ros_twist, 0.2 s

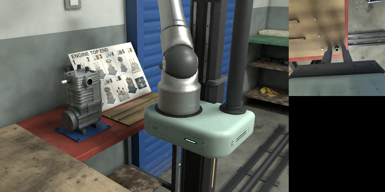R -319 -268 768, 0 0 -100, -100 0 0, 29. Base. Camera 806 509 1273, -71 -62 -35, -65 76 -1

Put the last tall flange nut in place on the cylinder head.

twist: {linear: {x: 0.002, y: -0.001, z: -0.002}, angular: {x: 0.00, y: 0.00, z: 0.00}}
gripper: {position: 0.029}
cmd_vel: {linear: {x: 0.000, y: 0.000}, angular: {z: 0.00}}
